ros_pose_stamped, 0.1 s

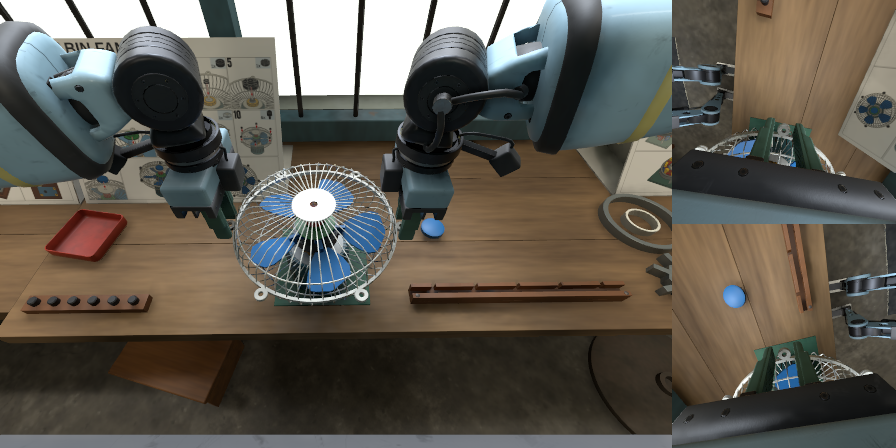R 477 -101 915, 0 0 -100, -100 1 0, 27. L 479 161 915, -1 0 -100, 100 -1 -1, 27. Base. Head 0 52. Camera 203 0 1261, 62 0 -79, 0 -100 0
right_pose: {position: {x: 0.4766, y: -0.1007, z: 0.9152}, orientation: {x: 0.703, y: -0.711, z: -0.001, w: 0.001}}
right_gripper: {position: 0.0265}
left_pose: {position: {x: 0.4790, y: 0.1609, z: 0.9148}, orientation: {x: -0.709, y: -0.705, z: 0.003, w: 0.001}}
left_gripper: {position: 0.0265}
base: {forward: 0.0000, left: 0.0000, turn_left: 0.000}
head: {pan: 0.000, tilt: 0.908}

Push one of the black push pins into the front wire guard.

right_pose: {position: {x: 0.4767, y: -0.1007, z: 0.9282}, orientation: {x: 0.703, y: -0.711, z: -0.002, w: 0.002}}
left_pose: {position: {x: 0.4790, y: 0.1609, z: 0.9273}, orientation: {x: -0.709, y: -0.705, z: 0.003, w: 0.002}}
left_gripper: {position: 0.0315}
base: {forward: 0.0000, left: -0.0001, turn_left: 0.000}
